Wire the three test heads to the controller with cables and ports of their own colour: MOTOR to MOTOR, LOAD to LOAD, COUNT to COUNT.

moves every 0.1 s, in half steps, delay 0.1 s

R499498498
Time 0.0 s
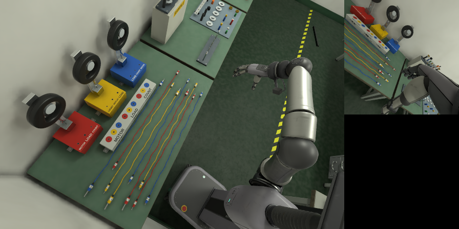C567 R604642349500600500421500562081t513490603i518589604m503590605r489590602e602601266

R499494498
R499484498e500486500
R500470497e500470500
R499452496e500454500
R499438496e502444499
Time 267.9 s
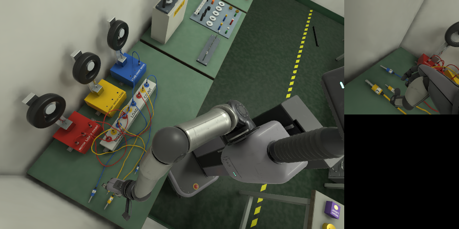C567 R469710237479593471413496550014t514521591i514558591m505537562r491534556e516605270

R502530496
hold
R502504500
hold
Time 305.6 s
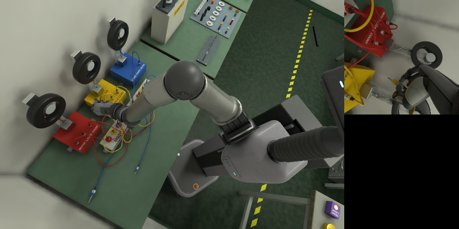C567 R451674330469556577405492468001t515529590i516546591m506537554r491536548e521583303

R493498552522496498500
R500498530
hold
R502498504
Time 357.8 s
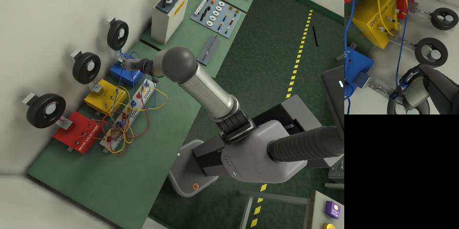C567 R475673386467546582407497464003t514527590i516547591m505538553r491536547e520589319

R502498504504500500500
hold
hold
R502498500
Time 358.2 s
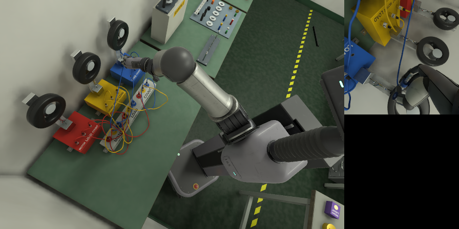C567 R475673388466543584407497464003t514527590i516547590m505538553r491536547e519590320

hold
Rt501507497i501495499
hold
hold
R496494480496502508500
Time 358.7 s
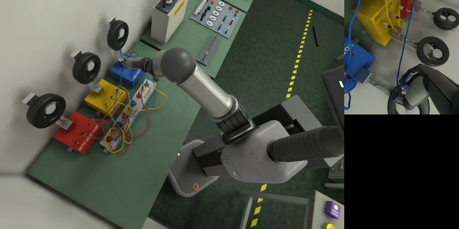C567 R475672388466543584407497464003t514527590i516547591m505538553r491536547e519590320

R488488460492504516500
R481480430486508528500
R475472408482510536500
R471468392480512542500t501505497i500496497
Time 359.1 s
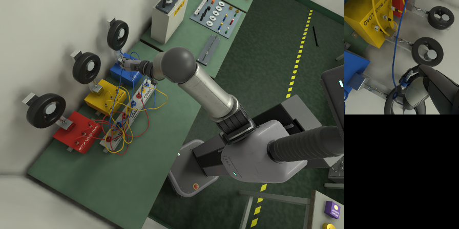C567 R473671382464544583407487466002t514528590i516548592m505538553r491536547e519589318

R469468382477512544500t501503498i500497498e514472476
R472470370477510544500m500500501e512476478
R472470360480510542500
R478474352482506536500r500500501
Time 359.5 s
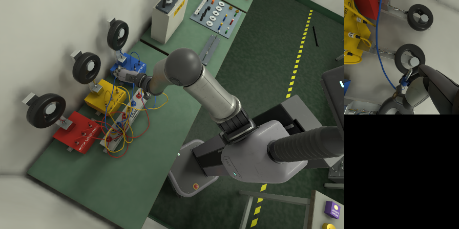C567 R468666363459545580411463475003t514527590i515548591m505538553r491536547e521585314

R482480346486504530500t501504499i501496498
R490488342490500522500e495498456
R498492342494498516500e493502452
R506496342496498510500e493504448
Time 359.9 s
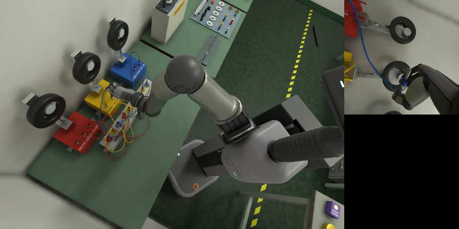C567 R465664340454544577417447481003t515528590i516548591m505538554r491536548e522583308

R512498342496500508500
R520498342494504506500
R526500342492508504500
R532502342492510500500t500505498i500495497r500500499
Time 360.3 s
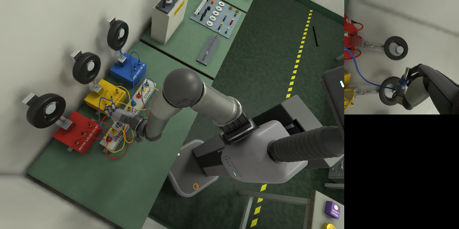C567 R467663315452544576420443483002t515528590i516548591m505538554r491536548e520584299

R536508344490512498500t500505498i500495498m500500499
R540522348492510490500t500505498i501495498e493526432
R542536352492508484500t501506498e491536434
R540556360494504476500i501495497
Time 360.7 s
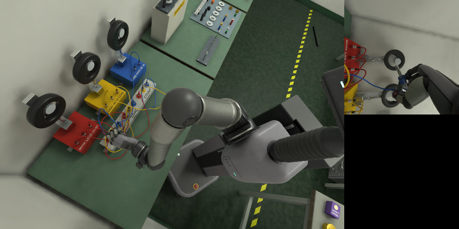C567 R472665292458548577418444490000t515531589i516544590m505538552r491536547e520586288

R538572366494500468500t500506497
R535586374496494462500t500508497i501494497
R535596382496490458500i501494497
R533604388497488454500i501494497
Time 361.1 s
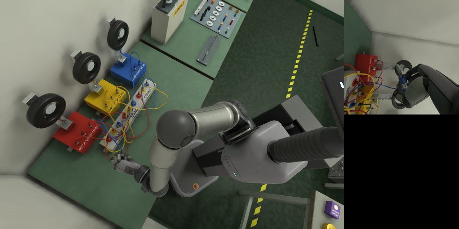C567 R477677271466556576410458491000t516532589i516543590m505538552r491536547e518594278

R533608392497486452500t500508496i501493496
R531612396499486452500
R529612400499486454500t500508496i501493496
R527608412498488460500
